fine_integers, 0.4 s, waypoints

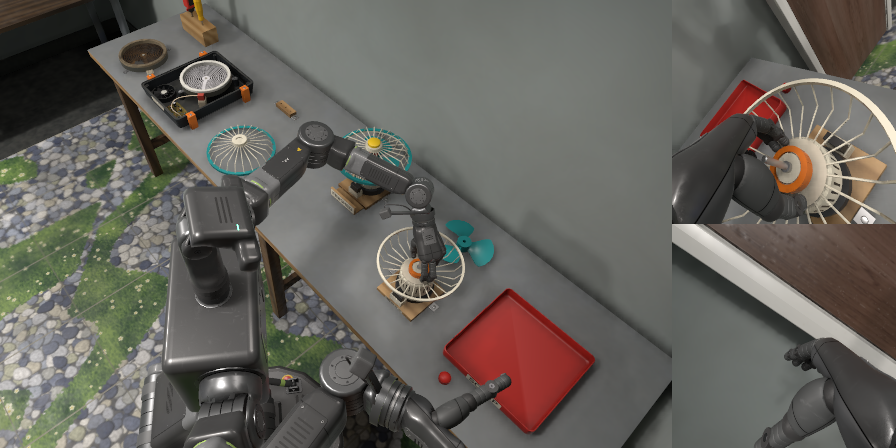R 400 -348 677, 99 3 12, 3 -100 2, 96, tips 15 -12 123, 21 106 124, 4 106 125, -13 107 122, -28 104 102. L 493 221 124, 0 1 -100, -18 98 1, 63, tips 15 -8 124, 24 -86 125, 7 -86 125, -10 -41 62, -22 -40 57. Base. Camera 155 -478 1298, 9 59 -80, 99 -13 1
39963,-34820,67712,-20764,-603,-23474,9600,1494,-1206,12305,2111,10564,12424,395,10632,12532,-1255,10668,12163,-2815,10435,10223,49256,22105,12414,-2828,31285,227,6338,1515,-770,12431,2356,-8593,12514,659,-8623,12544,-978,-4073,6223,-2179,-3994,5690,0,0,0

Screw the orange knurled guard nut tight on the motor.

39865,-34749,67759,-20753,-616,-23492,9600,1492,-1200,12307,2113,10562,12425,393,10631,12533,-1256,10666,12164,-2815,10434,10224,49195,22207,12433,-11250,29390,189,6355,1535,-749,12430,2349,-8571,12515,653,-8659,12547,-979,-4089,6550,-2075,-3971,5924,-4,5,-1
